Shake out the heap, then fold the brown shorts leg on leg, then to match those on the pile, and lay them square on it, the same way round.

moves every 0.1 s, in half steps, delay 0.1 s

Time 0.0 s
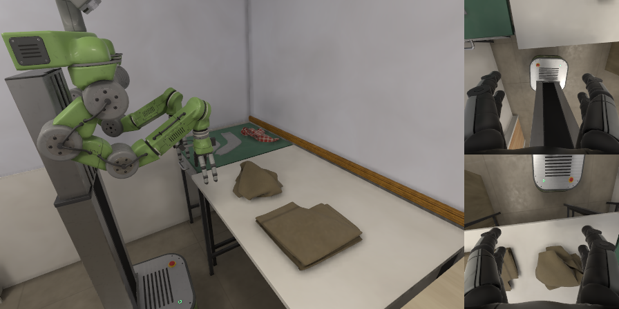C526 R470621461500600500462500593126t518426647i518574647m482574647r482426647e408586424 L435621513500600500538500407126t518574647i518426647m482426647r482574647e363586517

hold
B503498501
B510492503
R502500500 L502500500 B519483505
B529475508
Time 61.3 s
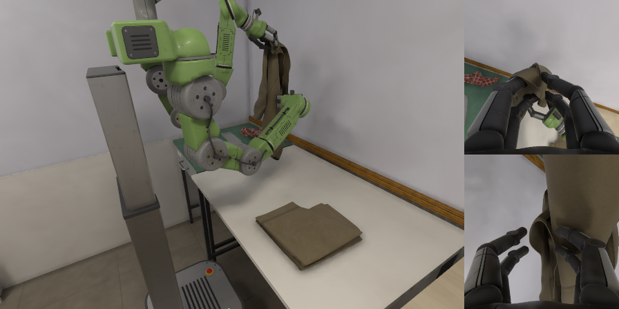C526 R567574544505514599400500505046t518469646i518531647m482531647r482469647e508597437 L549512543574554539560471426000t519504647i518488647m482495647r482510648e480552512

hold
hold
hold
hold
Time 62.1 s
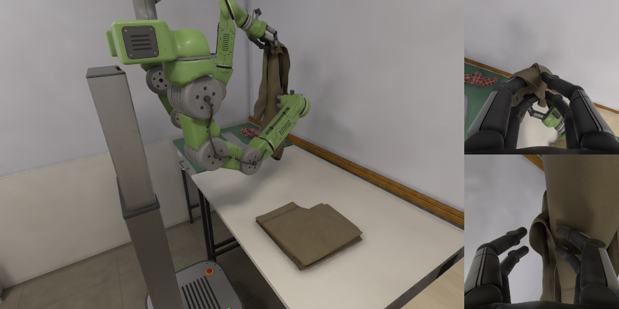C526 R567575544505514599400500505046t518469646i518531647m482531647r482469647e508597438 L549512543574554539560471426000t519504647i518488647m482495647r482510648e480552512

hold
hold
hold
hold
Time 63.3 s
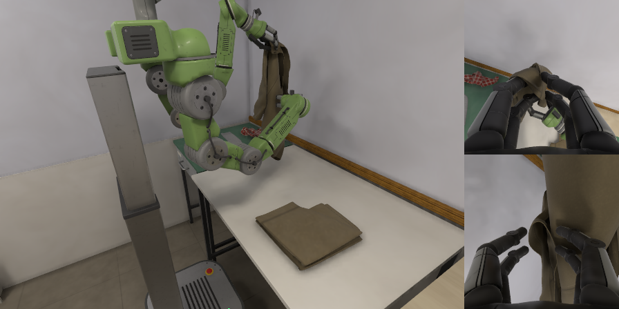C526 R567575544505514599400500505046t518469646i518531647m482531647r482469647e508597438 L549512543574554539560471426000t519504647i518488647m482495647r482510648e480552512

hold
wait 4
Ri500499500m500499500r500501500
R500500502500496500500t500504500i500495500m500495500r500505500
R503504506500492500500m500495500r500505500
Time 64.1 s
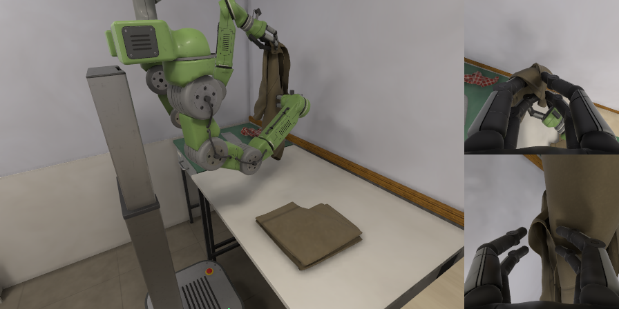C526 R567575544505514599400500505046t518469646i518531647m482531647r482469647e508597438 L549512543574554539560471426000t519504647i518488647m482495647r482510648e480552512

R505506507500488500500t500505500i500495500m500495500r500505500
R505504507500488500500t500504500i500495500m500495500r500505500
R503502506500486500500t500504500i500495500m500496500r500504500
R501502506500486500500t500509497i500485495m500485495r500515495
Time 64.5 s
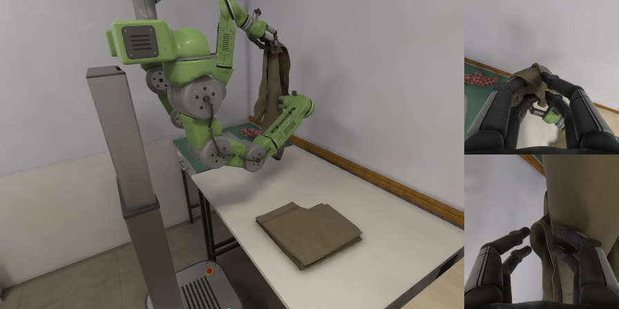C526 R568576546497514599400500497034t518475646i518525647m482525647r482475647e512595440 L549512543574554539560471426000t519504647i518488647m482495647r482510648e480552512

R501500506500488500500t500519493i500472488m500472488r500528488
R501498504500492498500t500519493i500473488m500472488r500528488
R500498500500496498500t500509498i500488496m500488496r500512496
R498498500500498500500t500501501i500500502m500494500r500506500
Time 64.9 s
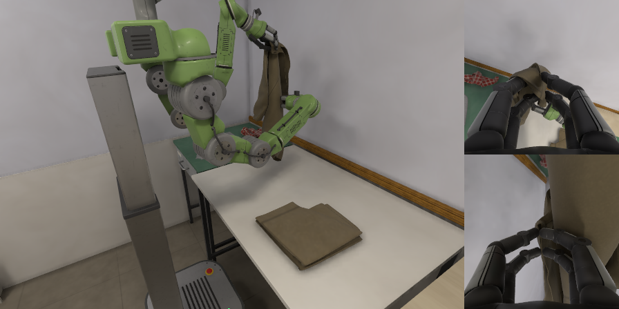C526 R568576548489514598401500488000t518491641i518503639m482508641r482492641e516592442 L549512543574554539560471426000t519504647i518488647m482495647r482510648e480552512

R498498498t500499502i500503503m500497501r500503501
Rt500498502i500505504m500499501r500501501
Rt500498502i500505503m500500501r500500501
Ri500504502m500501501r500499501
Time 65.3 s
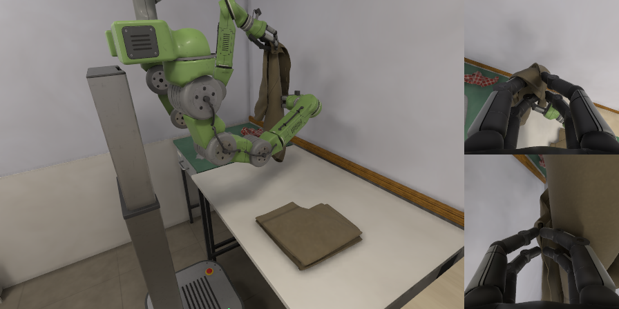C526 R568576548488514598401500487000t518490644i518506642m482509644r482491644e517592442 L549512543574554539560471426000t519504647i518488647m482495647r482510648e480552512

Rt500499501i500503502r500499501
Rt500499501i500503502m500501501r500499501
Rm500501501r500498501
Rm500501501
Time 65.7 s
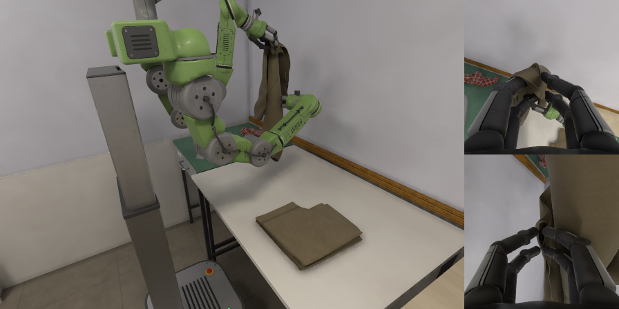C526 R568576548488514598401500488006t518488645i518510645m482510645r482490645e517592442 L549512543574554539560471426000t519504647i518488647m482495647r482510648e480552512

hold
hold
hold
hold
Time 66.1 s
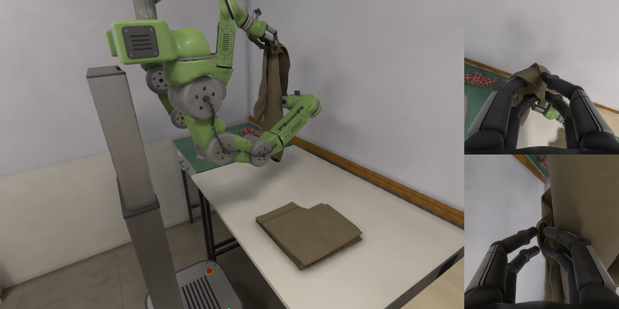C526 R568576548488514598401500488008t518487646i518511646m482511646r482489646e517592442 L549512543574554539560471426000t519504647i518488647m482495647r482510648e480552512

Ri500501500m500501500
hold
hold
hold
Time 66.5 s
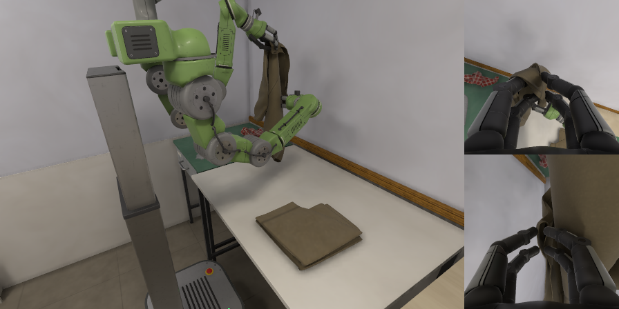C526 R568576548488514598401500488008t518487646i518511646m482512646r482489646e517592442 L549512543574554539560471426000t519504647i518488647m482495647r482510648e480552512

Rt500499500
hold
hold
hold
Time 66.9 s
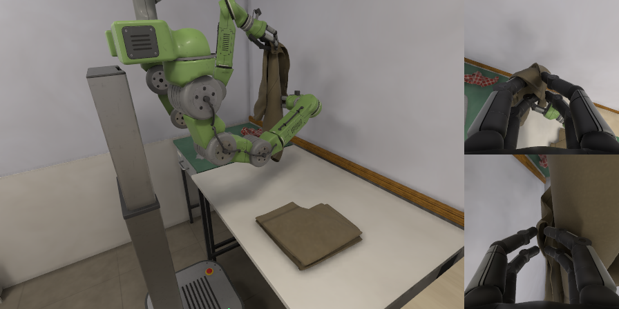C526 R568576548488514598401500488009t518487646i518512646m482512646r482489646e517592442 L549512543574554539560471426000t519504647i518488647m482495647r482510648e480552512

hold
hold
hold
hold
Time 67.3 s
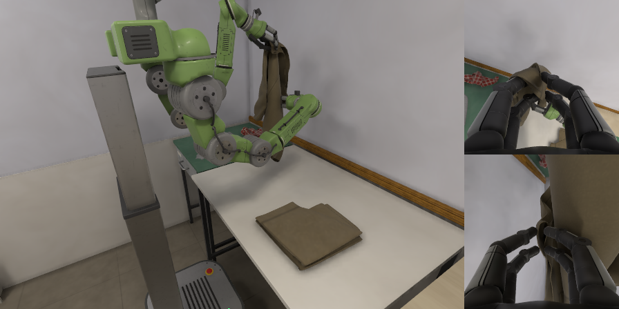C526 R568576548488514598401500488009t518486646i518512646m482512646r482489646e517592442 L549512543574554539560471426000t519504647i518488647m482495647r482510648e480552512

hold
hold
hold
hold
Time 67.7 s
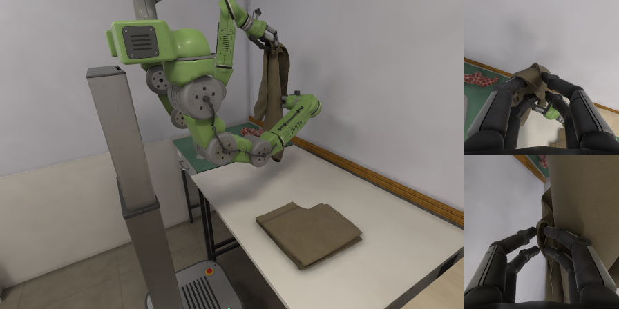C526 R568576548488514598401500488009t518486646i518512646m482512646r482489646e517592442 L549512543574554539560471426000t519504647i518488647m482495647r482510648e480552512

hold
hold
hold
hold
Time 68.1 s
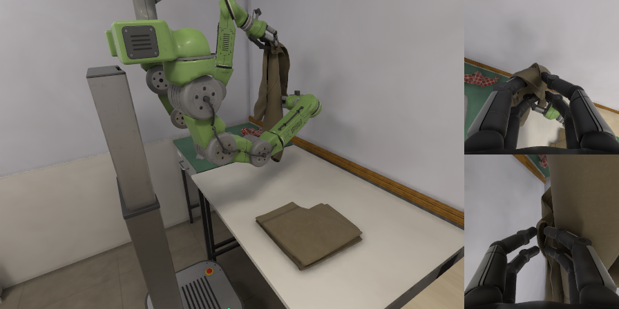C526 R568576548488514598401500488009t518486646i518512646m482512646r482489646e517592442 L549512543574554539560471426000t519504647i518488647m482495647r482510648e480552512

hold
hold
hold
hold
hold
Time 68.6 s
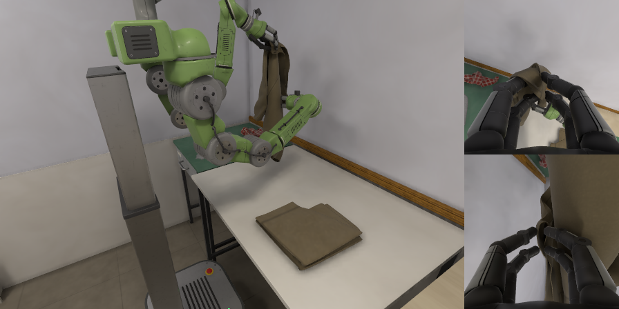C526 R568576548488514598401500488009t518486646i518512646m482512646r482489646e517592442 L549512543574554539560471426000t519504647i518488647m482495647r482510648e480552512

hold
hold
hold
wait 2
R498498496500496500500t500498501i500502501m500502501r500497501
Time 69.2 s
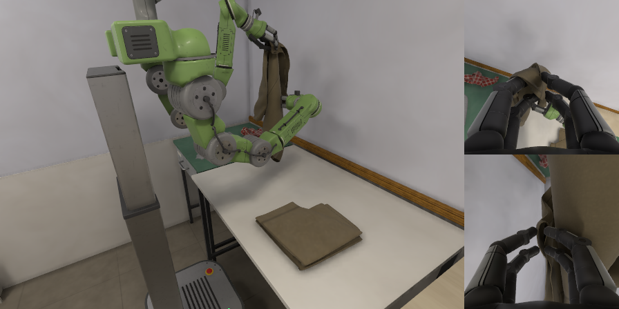C526 R568576548488514598401500488009t518486646i518512646m482512646r482489646e517592442 L549512543574554539560471426000t519504647i518488647m482495647r482510648e480552512

R497498492500494500500t500491501i500510501m500509501r500490501
R499498490500492500500t500484501i500518501m500517501r500482501
R500498488500488500500t500484500i500519500m500518500r500482500
R502496486500486500500i500513500
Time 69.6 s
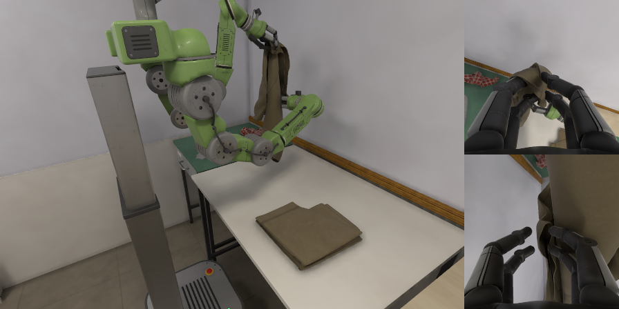C526 R568576546483514597402500482034t518474647i518524647m482524647r482476647e518591442 L549512543574554539560471426000t519504647i518488647m482495647r482510648e480552512

R502496484500486500500
R500496484500484500500
R500496484500482500500
R500496484500482500500
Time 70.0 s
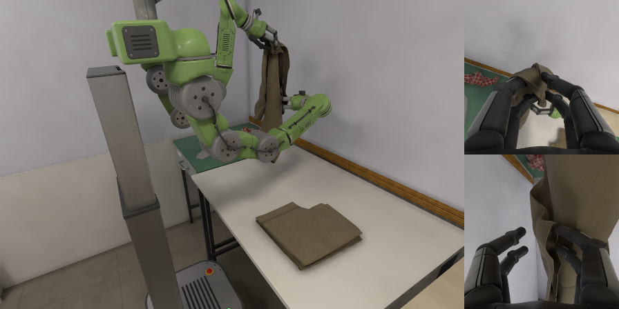C526 R569576543471514595404500471049t518467647i518533647m482533647r482468646e523588443 L549512543574554539560471426000t519504647i518488647m482495647r482510648e480552512

R500496484500482500500
R500498484500484500500
R500496484500484500500
R498498486500486500500
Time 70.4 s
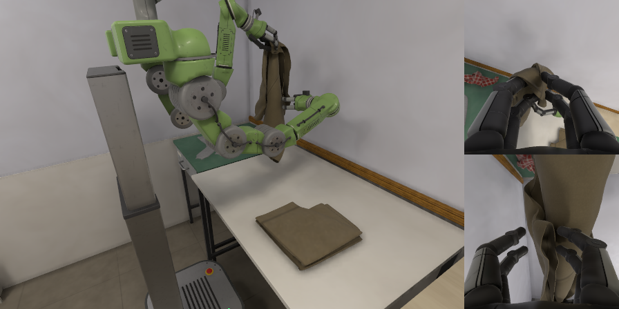C526 R569576540459514590409500459050t518467647i518533647m482533647r482467646e529584444 L549512543574554539560471426000t519504647i518488647m482495647r482510648e480552512

R498496488500488500500
R498496488500490500500
R499496490500492498500
hold
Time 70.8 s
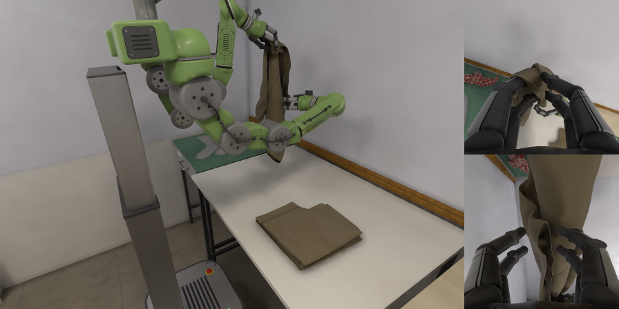C526 R569575537452513587413500451050t518467647i518533647m482533647r482467646e532580445 L549512543574554539560471426000t519504647i518488647m482495647r482510648e480552512

R498498498500498500500
hold
hold
hold
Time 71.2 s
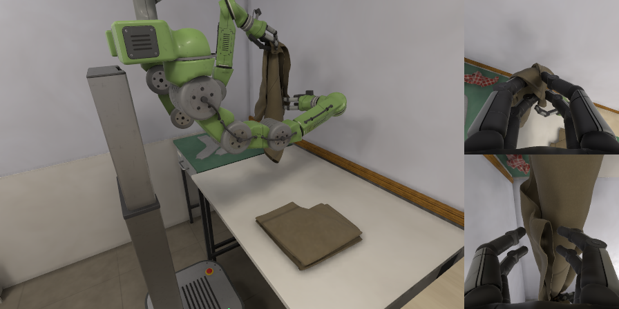C526 R569575537450514586413500450050t518467647i518533647m482533647r482467646e534578445 L549512543574554539560471426000t519504647i518488647m482495647r482510648e480552512

hold
hold
hold
hold
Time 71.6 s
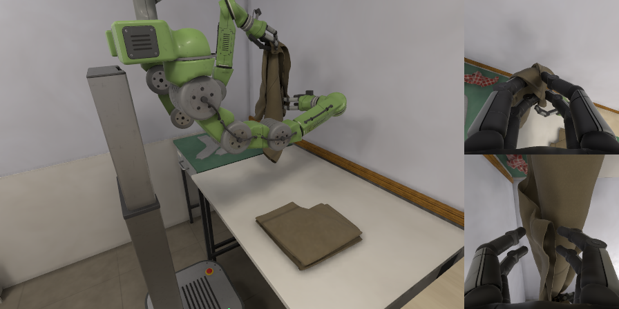C526 R569575537450514586413500450050t518467647i518533647m482533647r482467646e534578445 L549512543574554539560471426000t519504647i518488647m482495647r482510648e480552512

hold
hold
hold
hold
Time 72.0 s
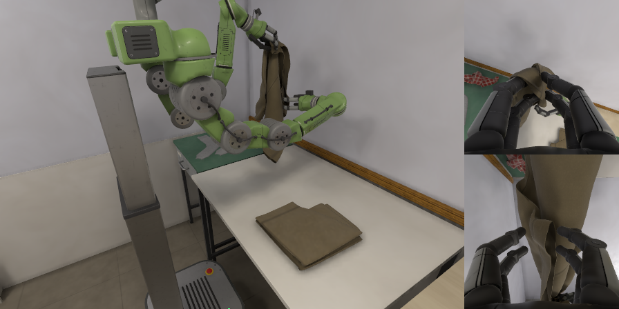C526 R569575537450514586413500450050t518467647i518533647m482533647r482467646e534578445 L549512543574554539560471426000t519504647i518488647m482495647r482510648e480552512

hold
hold
hold
hold
